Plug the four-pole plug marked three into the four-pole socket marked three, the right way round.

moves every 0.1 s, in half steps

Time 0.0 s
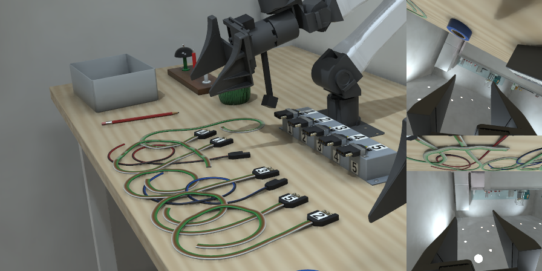C519 R489584549412525459545515412075 L544587410408525469537526411075

R500500500500500500470
R508504490500498488500
R521512475498496470500
R536516456501494448500
R546520441505494432500
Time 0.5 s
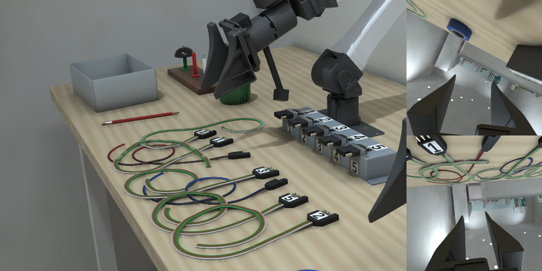C519 R495587543423547456551503414045 L544587410408525469537526411075

R554524434509496425500
R557532438516500425500
R558536440524502427500
R558534440529504429500
R557536442535506435500
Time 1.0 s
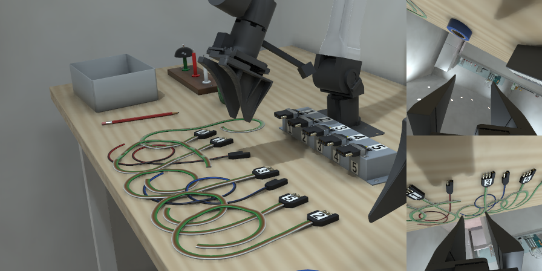C519 R509594528467590470546488412045 L544587410408525469537526411075

R559542446543508442500
R554540455542506452500
R543530467534504466500
R525518479522502480500
R513508489
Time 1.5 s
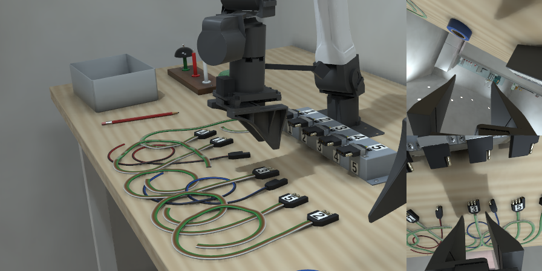C519 R519601519496600498540500409045 L544587410408525469537526411075

hold
hold
R498504499500502500500
R493516501
R488530500499504502500
R487548502501506503500
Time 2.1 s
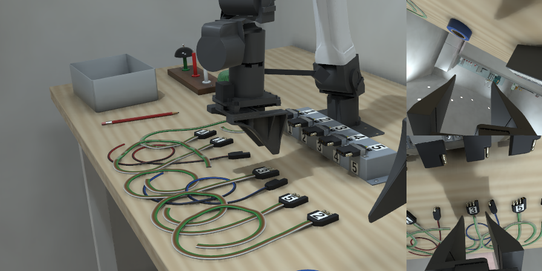C519 R518604519496600498539500408045 L544587410408525469537526411075

R488558500501508503500
R492556498
R495542497
R496524498
hold
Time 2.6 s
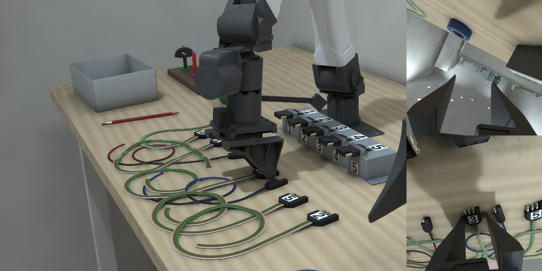C519 R516614518494600498536500407045 L544587410408525469537526411075

hold
R499506502502502501460
R499508502502502501460
R498508504500502500460
hold
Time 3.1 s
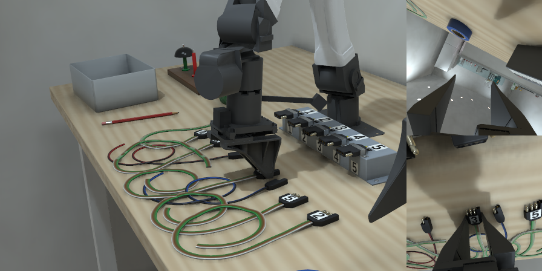C519 R516614518495600497536499407029 L544587410408525469537526411075

R505498507502500501500
R516480516
R526464528500502500500
R533456536
R538460543500504500500
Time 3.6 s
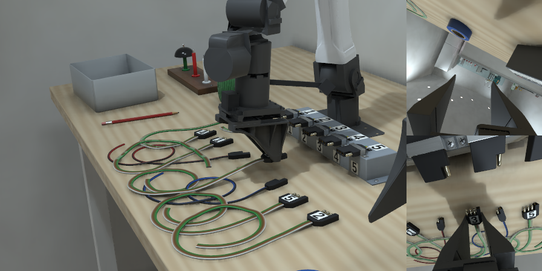C519 R521608524494600497535499406029 L544587410408525469537526411075

R544470549
R542480548
R533490543500502500500
R525496530
R518498517
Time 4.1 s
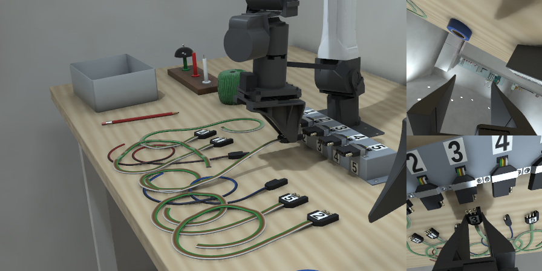C519 R529604533494600497533499406030 L544587410408525469537526411075

R513498509
R512498507
R511500506
hold
hold
hold
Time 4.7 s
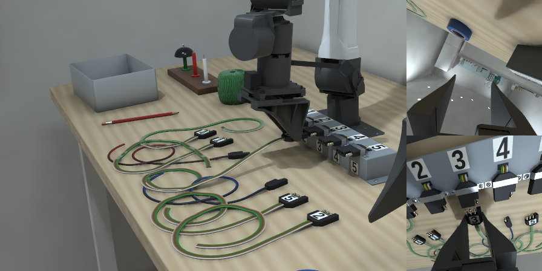C519 R530604534494600497533499406032 L544587410408525469537526411075

R505498503501500503500
R510498503503500504500
R513500505
R516500509
R522500514505500496500
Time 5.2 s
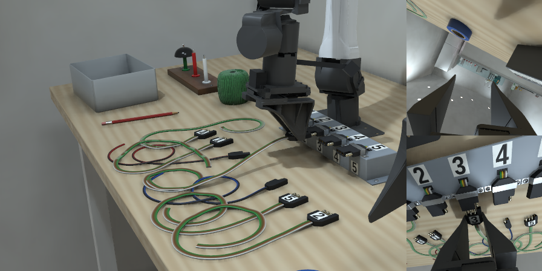C519 R532604534492600498533501406032 L544587410408525469537526411075

R530502523509498491500
R530502541517498489500
R533502561526498487500
R555500571530498475500
R583496582534496464500
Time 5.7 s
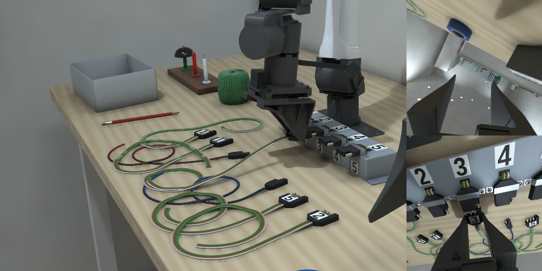C519 R532605536491600500533503406032 L544587410408525469537526411075

R608490591538496452500
R629484598541496442500
R629482598542496441500
R625482596
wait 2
R643476596541500433500
R660470599541500425500
R677462610546502416500
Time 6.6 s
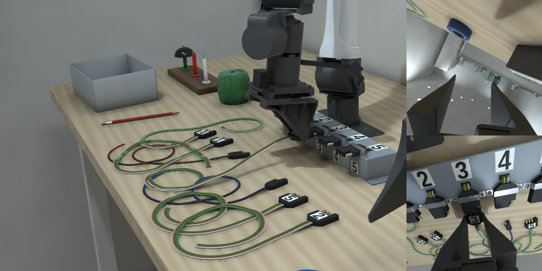C519 R534605537492600501534504406032 L544587410408525469537526411075

R693454622553502408500
R711444631557504399500
R725436639561504392500
R729434639559494388500
R729434639558488386500
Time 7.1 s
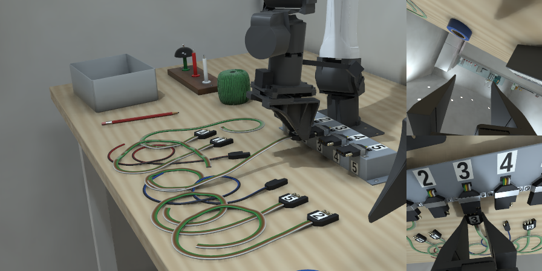C519 R534605537491600502539505408032 L544587410408525469537526411075

R729434639562512390500
R729436641567538393500
R730434637563516389500
R730434634556486380500
R730436637559504384500
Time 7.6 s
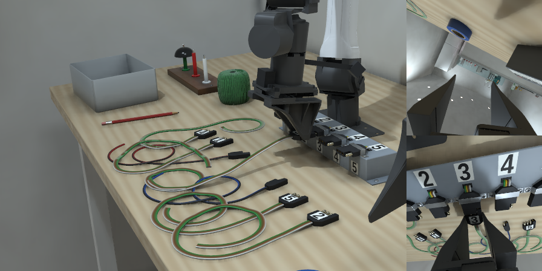C519 R535605538490599502539506408032 L544587410408525469537526411075

R729436639565534390500
R729436639562516386500
R730436634556486380500
R729436636559502384500
R727436640565534390500
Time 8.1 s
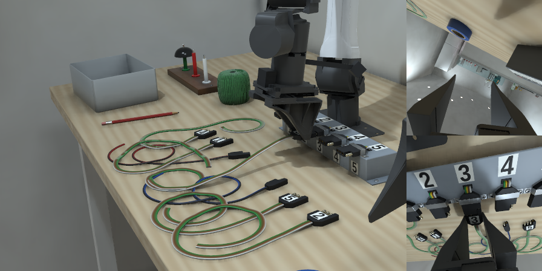C519 R535605538490599503536506407032 L544587410408525469537526411075

R725436639561516385500
R724434636555486382500
R725436639559502384500
R724436641567534391500
R723434638563516389500
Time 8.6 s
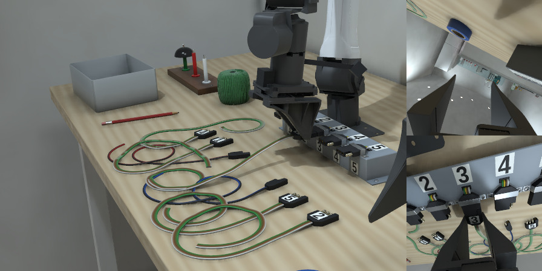C519 R535605538491600503532506406032 L544587410408525469537526411075

R722434635556486385500
R723436638560504387500
R722436640564530391500
R723434638561512388500
R722434635556486385500
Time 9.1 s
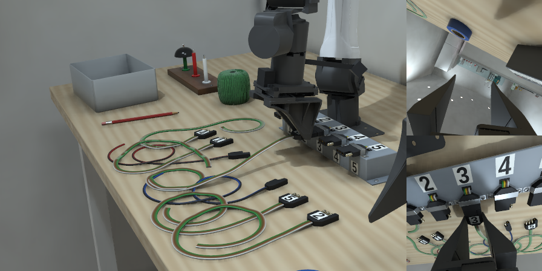C519 R535605538491600502535506407032 L544587410408525469537526411075

R723436638560500387500
R723436638562522390500
R723436638563520389500
R720436631559508388500
R704446623552504396500
R686458610545504409500
R664468596538502418500
R642478582532502429500
R617484569525502441500
R591490554519502453500
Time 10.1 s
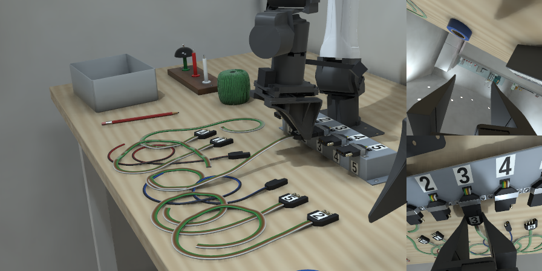C519 R535605537490600501534504406032 L544587410408525469537526411075

R569492540513502464500
R546494525506502476500
R519494511500502487500
R497494494494502499500
R473490478489504512500
